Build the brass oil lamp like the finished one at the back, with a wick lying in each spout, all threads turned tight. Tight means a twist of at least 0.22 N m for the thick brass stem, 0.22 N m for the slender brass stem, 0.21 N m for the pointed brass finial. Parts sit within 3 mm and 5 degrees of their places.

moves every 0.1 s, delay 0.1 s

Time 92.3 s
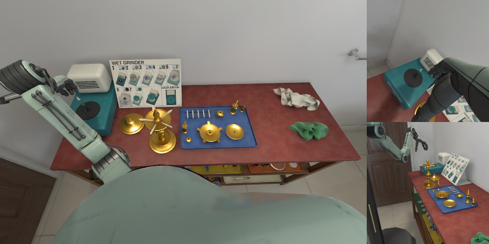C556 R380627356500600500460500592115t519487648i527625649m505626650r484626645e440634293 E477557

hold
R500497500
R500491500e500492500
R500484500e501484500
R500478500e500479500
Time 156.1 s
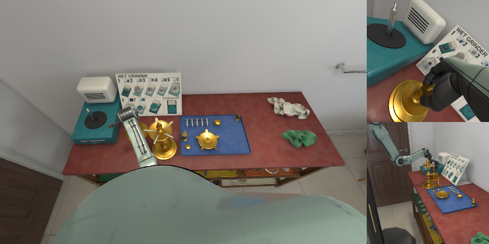C556 R421706384499600500472500596026t519532649i531577650m508578649r486548573e475657282 E477557

R501500501500530499500t501514497i499493498m499493498r500501497
R502499501500532499500i499494498r500501497
R502499500500534500500r500501497
R502500500500534500500
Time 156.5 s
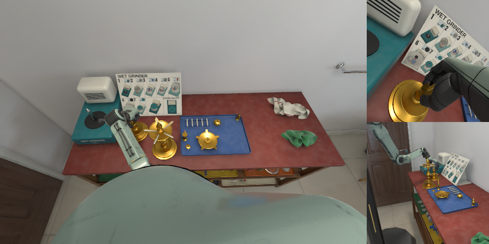C556 R421706384499600500519500598025t520533649i531577650m508577649r486550570e469655283 E477557

R502499500500534499500t501514496m500495498r500502499
R503499500499535499500
R503499500499535500500
R503499499500533500500
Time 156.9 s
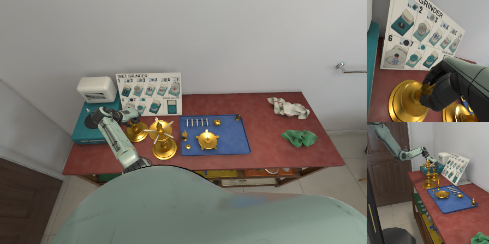C556 R421706384499600501566500575025t520532648i531576649m508576649r486552568e459647291 E477557

R503499499499529499500
R503499499499526500500
R503499499499519500500
R502499499499509500500
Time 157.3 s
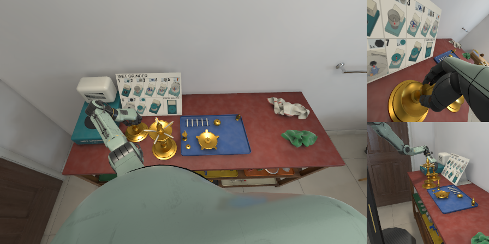C556 R422706384500600501594500535025t520532648i531576649m508576649r486552568e448632303 E477557

hold
hold
R502499499499498500500t500510498i499496499m500497499
R502499499499496500500t500503500i500499500m500499500
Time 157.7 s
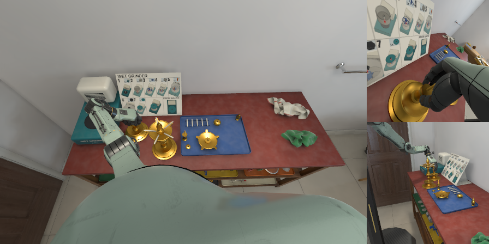C556 R422706384500600501595500531025t520532648i531576649m508576649r486552568e447631304 E477557

R502499499499491500500t500499500i500501500m500501500
R502499500500486500500
R501500500500478501500i500501500m500502500
R500500500499472501500t499501499i500501500
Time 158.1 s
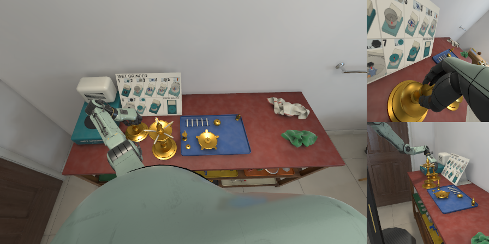C556 R422706384500600501589499546029t521529649i531578649m508577649r486552568e452639298 E477557

R500501500500467500500t499498499i500504500m500504500
R500501500500464500500t498497499i500507500m500507500r500498504
R500501499500463501500t498497500r500499506
R500500500500463501500t499499500r500499506
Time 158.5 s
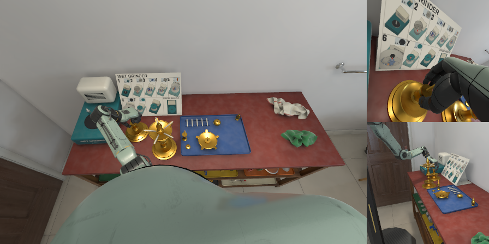C556 R422706384500600500556500583037t520527648i531583650m508583650r486551570e463651287 E477557

R500501500500464500500r500499506
R499501500500465501500r500498505
R498501499500467501500r500498505
R499500499500468501500
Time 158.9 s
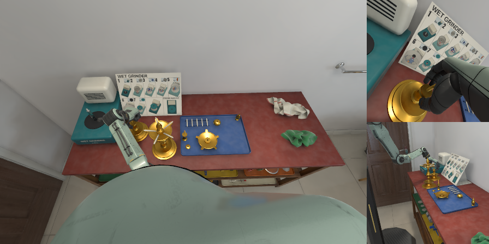C556 R421706384500600500512500599040t519526648i531585650m508585650r486550576e470655283 E477557

R500499499500469501500
R500500500500470501500
R499500500500470501500
R499500500500473501500
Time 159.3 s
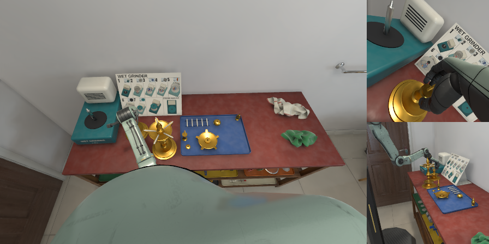C556 R421706384501600500466501594040t519526648i531585650m508585650r486548579e476657282 E477557

R500499500500485501500
R500499500500496501500
hold
hold
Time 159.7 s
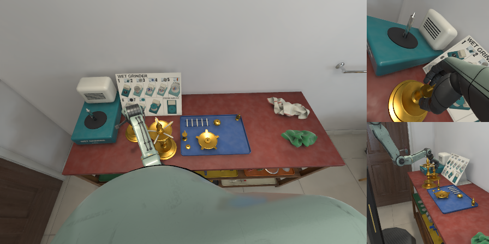C556 R421706384500600500443500582040t519526648i531585650m508585650r486548579e477656284 E477557

Rt500501500i500499500m500498500
Rt500504500i500496500m500496500
Rm500496500
Ri500496500m500495500
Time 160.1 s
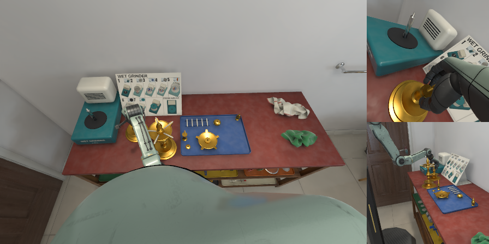C556 R421706384500600500444500583035t519528648i531583650m508582650r486548579e478656284 E477557

Rt500503500i500496500m500496500
Rt500498500i500496500m500496500
Ri500496500m500495500
Ri500496500m500501500
Ri500496500
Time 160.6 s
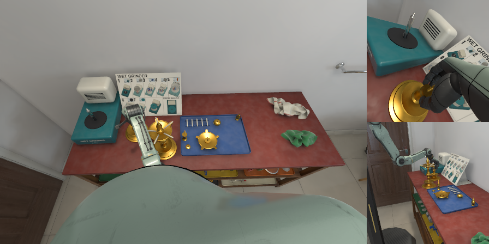C556 R421706384500600500444500583030t519528648i531577650m508578650r486548579e478656284 E477557

Ri499500500m500499499
Rt501506499i499498499m500495499r500500499
Rt501512498i499495498m500492498r500500496
Rt501515497i499493498m500491497
Rr500500496
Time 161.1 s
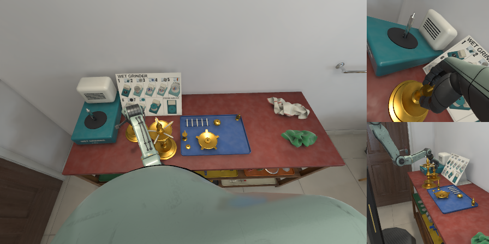C556 R421706384500600500444500583027t520530648i531576649m508577650r486549577e478656284 E477557

R500499500500503500500r500500497
R501499500500514500500i499494498r500500497
R501499500500525500500r500501497
R501499500500529500500r500501497
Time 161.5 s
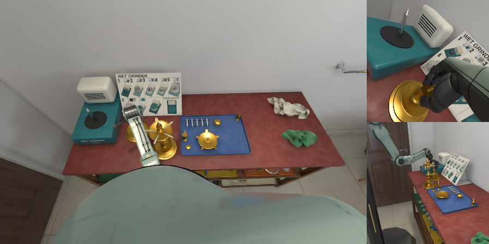C556 R421706384500600500456500590026t520531648i530576649m508577650r486549573e477657283 E477557

R501499500500530500500
R501499500500530499500m499492497r500501497
R501499500500531499500
R502500500500532500500
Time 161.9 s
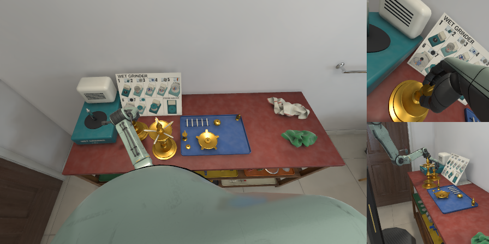C556 R421706384500600500501500600026t520531648i530576649m508577649r486550570e473656281 E477557

R502499500500533500500r500501498
R502499500500534499500
R502499499500534499500
R502499499500534500500
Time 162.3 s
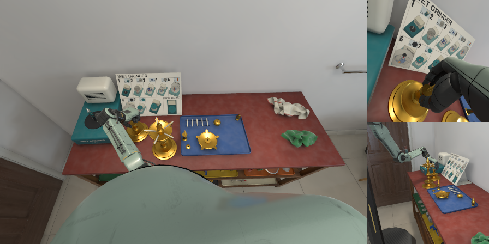C556 R422706384500600500550500587026t521531648i530575649m508576649r486551567e464652286 E477557

R502499499500535500500
R502499499499533500500
R502499499499529500500
R502499499499527500500t498513497r500501500
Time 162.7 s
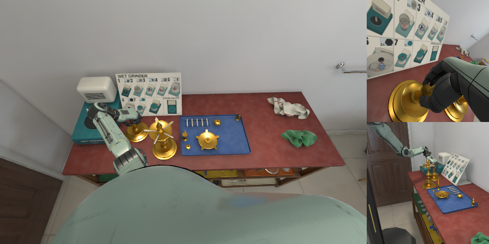C556 R422707384499600501586500551026t521531648i530575649m508575649r486551567e454641296 E477557

R502499499499519500500
hold
hold
R502499498500500500500
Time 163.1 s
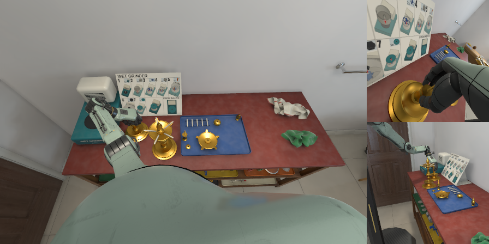C556 R422707384500600500595500531026t520530648i530575649m508575649r486552567e447631304 E477557

hold
R501499499
Rt499508499i500497500m500496499
R501499499499498500500t500501500i500499500m500499500
R501499499499494500500t500499500i500501500m500501500
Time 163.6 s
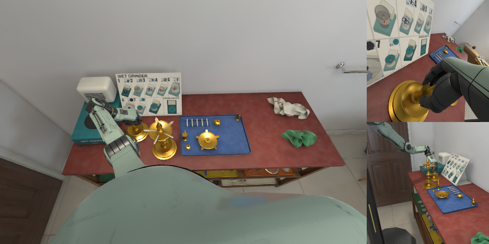C556 R422706384500600501595499531026t520530648i531575649m508576650r486552567e447631304 E477557

R500500499500489501500
R500500500500484501500t499500500i500501500m500501500
R499500500500476501500i500501500m500502500
R499500500500470500500t500496500i500504500m500504500
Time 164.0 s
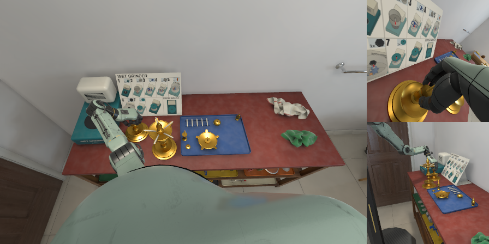C556 R422706384500600500587500549030t520528649i531577649m508577650r486552567e450637300 E477557

R500500500500466500500t500496500i500508500m500509500r500498505
R500500500500464501500i500508500r500499506
R500501500501464501500t499500500r500499506
R500501500501465501500r500499506
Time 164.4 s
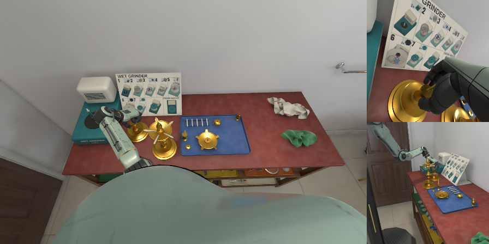C556 R422706384500600499551500586041t520524649i531584649m508585650r486551572e461649289 E477557

R499500500500466501500t500502500r500499506
R499500500500467501500r500498505
R499501500500468501500t500501500m501500500r500499503
R499501500500469501500
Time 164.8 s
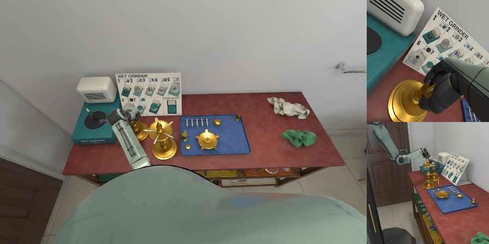C556 R422706384500600500495500600041t520526649i531586650m508586650r486549579e473656281 E477557

R500500500500470501500
R500500500500471501500
R499500500500472501500
R500500500500477501500
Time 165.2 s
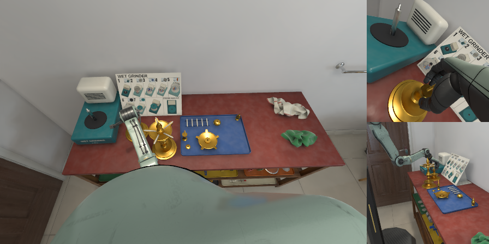C556 R421706384501600500452500588041t519526649i531586650m509586650r486549579e477657283 E477557

R500500501500489501500
hold
hold
hold
Rt500503500i500498500m500497500
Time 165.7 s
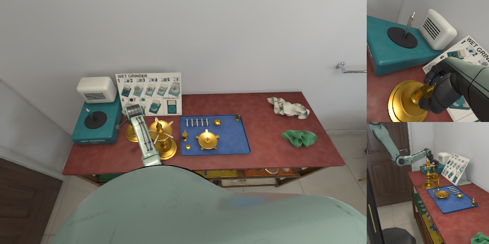C556 R422706384500600500444500583041t519526649i531586650m509586650r486549579e478657284 E477557

Rt500505500i500496500m500495500
hold
Rt500504500i500496500m500495500
Rt500499500i500496500m500495500
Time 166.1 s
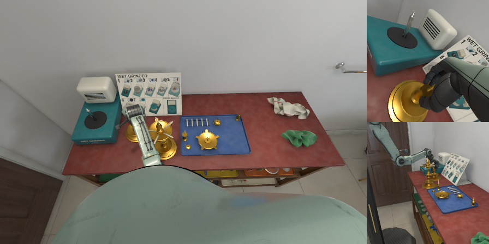C556 R421706384500600500444500583033t520530649i531582650m509581650r486549579e478657284 E477557

Rm500495500
Ri500496500m500495500
Ri500496500m500498500
Rm500501500
Ri500496500
Rt500503500i499500500m500498499
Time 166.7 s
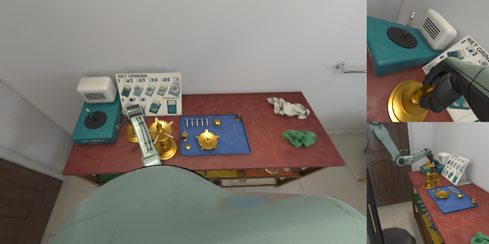C556 R421706384500600500444500583029t519528649i531576650m509577650r486549579e478657284 E477557

Rt501509498i499498499m499495498r500500498
Rt501510498i499497499m499494498r500500496
Rt501510498i500496499
R500499500500505500500i500495498m500494498r500500497
R500499500500517500500t500510498r500500497
R501499500500526500500i499495499r500500497
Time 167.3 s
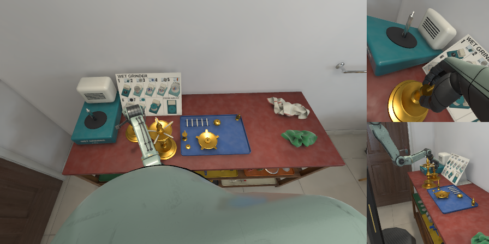C556 R421707384500600500446500584025t520531648i531576650m508576649r486549575e478657283 E477557

R501499500500529500500t501512497i499495499m500494498r500501497
R501499500500529500500t501513497i499494499m500493498r500501497
R501499500500530499500t501514497i499493498m500492498r500501497
R501499500500531499500r500501497
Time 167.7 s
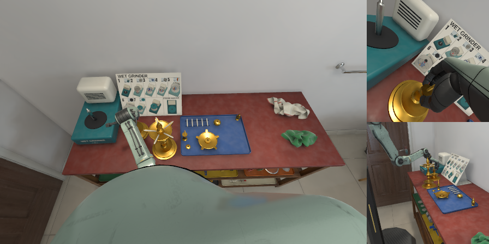C556 R422707384499600500485500599025t519531648i531575650m508576649r486550572e475657281 E477557

R501499500500532500500m499492497r500501497
R502499499500534500500
R501499499500534500500
R501499499499534500500
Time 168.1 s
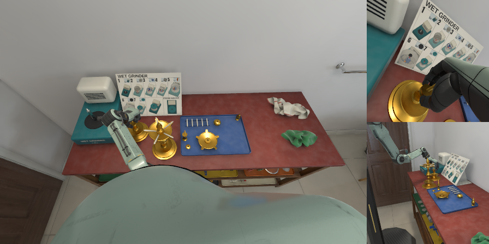C556 R422707384499600501541500591024t520531648i531575649m508575650r486551568e464652286 E477557

R502499499499534500500
R502499499499534499500
R502499499499533499500
R502499499500530500500
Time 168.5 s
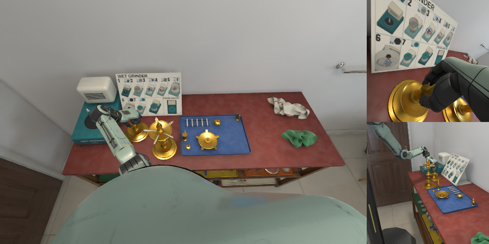C556 R422707384500600500577500564024t520531648i531575649m508574649r486551568e456644294 E477557

R502499499500526500500
R502499499499516500500
hold
hold
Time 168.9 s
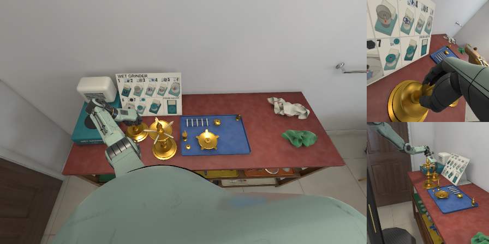C556 R423707383500600501595499531024t520531649i531574649m508574649r486551568e448632304 E477557

R502499499500498501500t500512497i499496498m500496498r500501500
R502499499500496501500t500505499i500498499m500498499
R501499499500491500500t500499500i500501500m500501500r500499500
R501499500500486500500r500499500
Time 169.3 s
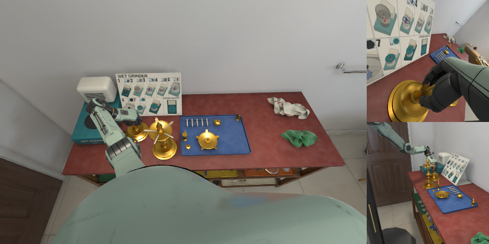C556 R423707383500600500594500533025t520530649i531575649m508574649r486551568e448633303 E477557

R501499500500477500500i500501500m500501500
R500500500500470501500t499500500i500501500m500501500
R500500500500466501500t499499500i500503500m500503500
R500500501500463501500t499496499i500507500m500508500r500499503
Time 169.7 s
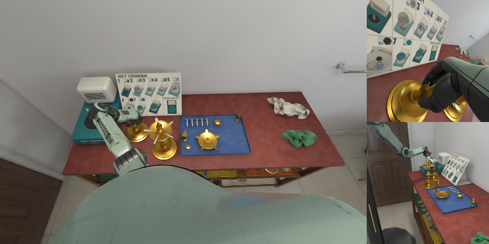C556 R423707384500600500580500561029t521528649i531577649m508575649r486550568e455643295 E477557

R499500501500463500500t499497500i499508500m500508500r500499506
R499500500501463500500t499499500i500505500r500500508
R499500500501464501500t499502500r500499507
R500500500500466501500t500503500r500499506
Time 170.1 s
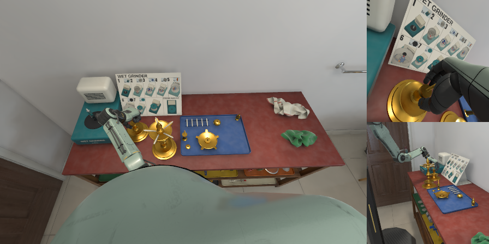C556 R422706384501600500535500594040t520525649i531585650m508583650r486549573e466653285 E477557

R499500500500468501500
R499500500500469501500
R499500500500469501500t500501500r500500501
R499500500501470502500
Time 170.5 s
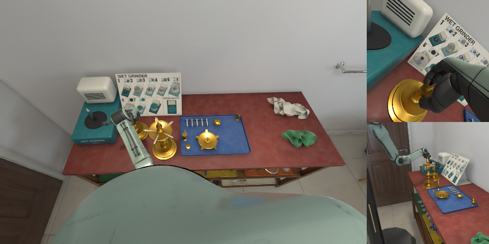C556 R422707384501600499487501599037t520528649i531584650m508584650r486548579e474657281 E477557

R500499500501471502500
R500499500500475501500
R500499500500486501500
hold
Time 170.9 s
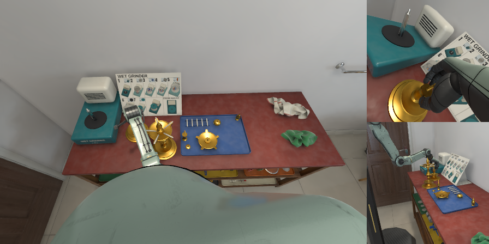C556 R422706384500600500444500583037t520528649i531584650m508584650r486548579e478657283 E477557

R500500500
hold
Rt500502500i500499500m500498500
Rt500505500i500496500m500496500
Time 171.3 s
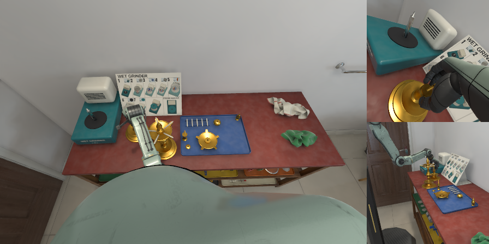C556 R422707384500600500443500582036t520528649i531584649m508584650r486548579e478657283 E477557

Rm500496500
Rt500504500i500496500m500496500
Rt500499500i500496500m500496500
Rm500496500
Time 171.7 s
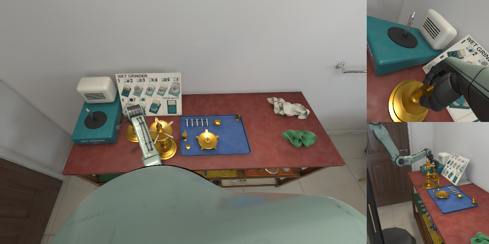C556 R422706384500600500444500583029t520531649i531580650m508579650r486548579e478657283 E477557

Ri500499500m500501500
Rt500507499i499500500m500499499
Rt501514497i499498499m500497498r500500497
Rt501518496i499494499m500493498r500500496
R500499500500504500500t501515496i499493498
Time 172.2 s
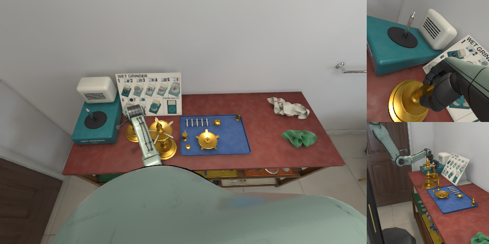C556 R422707384500600500444500583027t520532648i531579650m508579649r486548578e478657283 E477557

R500499501500515500500m500493498r500500497
R500499501500524500500r500500497
R500499500500528499500r500500497
R500499500500529499500t502515497r500501497
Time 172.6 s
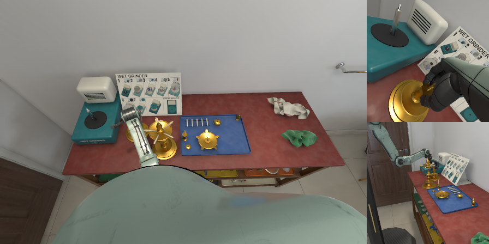C556 R422707384499600500466500594026t519533648i531578649m508577649r486548574e477657281 E477557

R500499500500529500500r500501497
R501499500500530500500
R501499500500532499500r500501497
R500499501500533499500
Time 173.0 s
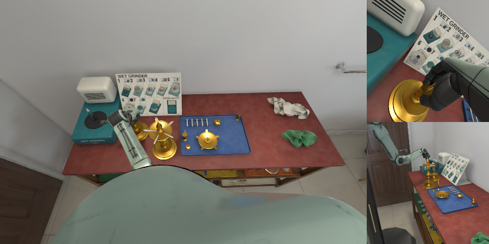C556 R422707384500600500518500598025t520533649i531578649m508577649r486550570e470655282 E477557

R501499501500534500500
R501499500500534500500r500501498
R501499500500535500500
R501499500499535500500
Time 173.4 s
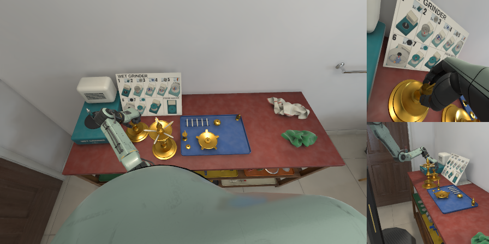C556 R422707384499600501560500580025t520533649i531578649m508577649r486551568e463651287 E477557

R501499500499533499500
R501499500499529499500
R502499500499527500500
R502499500500520500500
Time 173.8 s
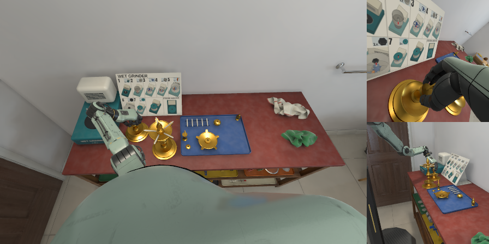C556 R422707383500600501592500539025t519533649i531578649m508577649r486551567e449635301 E477557

R502499500499509500500
R502499499499502500500
hold
hold
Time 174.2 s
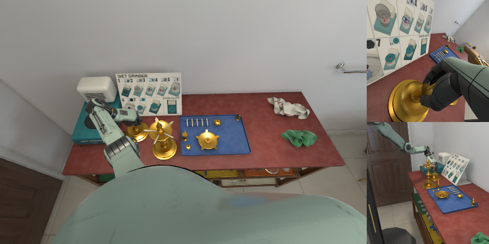C556 R422707383500600501595499531025t520533649i531578649m508577649r486551567e447632304 E477557

R502499500500499500500t501508498i500497499m500497499
R502499500500496500500t499500500i500499500m500500501
R502499500499491501500t500499500i500501500m500501500
R502499500499486501500
R501500500500478500500t500500499i500501500m500502500
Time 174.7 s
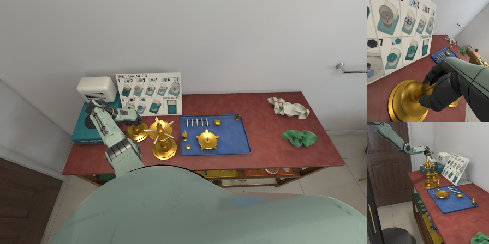C556 R422707384500600500593500537028t520530649i531578650m508578650r486551567e449634302 E477557

R501501499500472500500i500502500m500502500
R501501499500468500500t499497499i500505500m500506500r500500501
R500501500500464500500t499497500i500505500r500498506
R500501500500463501500
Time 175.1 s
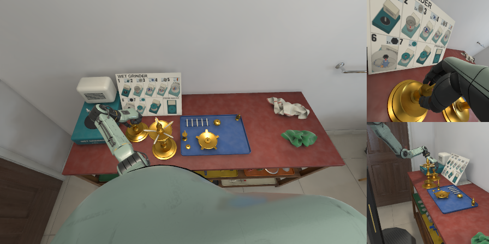C556 R422707384500600500571500570033t520529648i531581649m508580650r486551567e457646292 E477557

R501501500500464501500m500502500r500499506
R500501499500464501500t500501500r500499507
R500501499500466501500r500499506
R500501500500467501500
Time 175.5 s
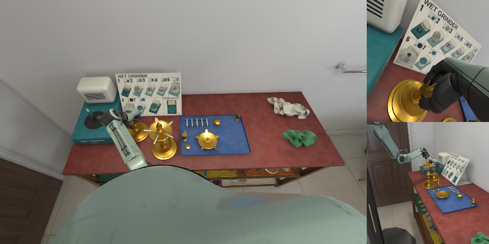C556 R422707384500600500524500597039t519526649i531584649m508585650r486549575e468654283 E477557

R499501500500468501500r500500502
R500500500500469501500
R500500500500471501500
R500500500500471501500
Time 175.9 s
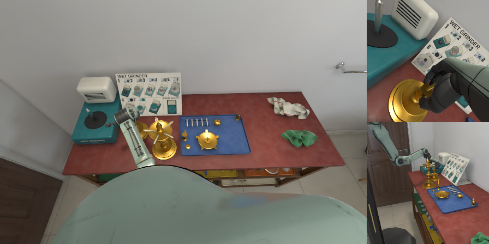C556 R422707384500600500471500596038t519527649i531584649m508585650r486548579e476657281 E477557

R500501500500474501500
R499500500500485501500
R499499500500495501500
hold
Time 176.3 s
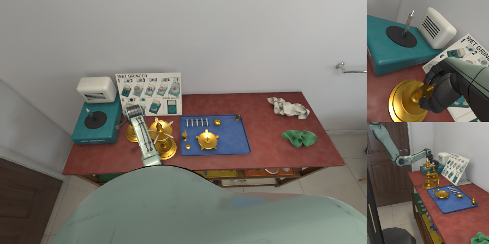C556 R422707384500600500444500583038t519527649i531584649m508585650r486548579e478657283 E477557

hold
Rt500502500i500499500m500498500
Rt500505500i500496500m500495500
hold
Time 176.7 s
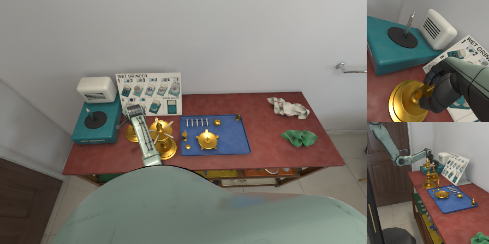C556 R422707384499600500444500583037t520528649i531584649m508584650r486548579e478657284 E477557

Rt500504500m500495500
R500500500t500499500i500497500m500495500
Ri500497500m500495500
Ri500497501m499500500
